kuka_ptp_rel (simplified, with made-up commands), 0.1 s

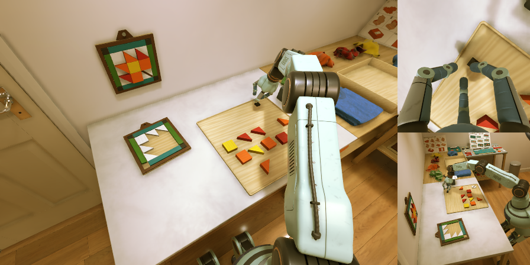R joints 39 57 47 23 56 125, 590 -419 62, 33 2 -94, -94 -12 -33, 28, tips 0 -22 146, 19 11 146, -19 11 147. Torso joints 221. Base. Camera 45 176 665, 58 -27 -77, -43 -90 0

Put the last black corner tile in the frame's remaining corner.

PTP_REL {A1 0.19, A2 0.64, A3 -0.92, A4 0.19, A5 0.46, A6 -0.02}
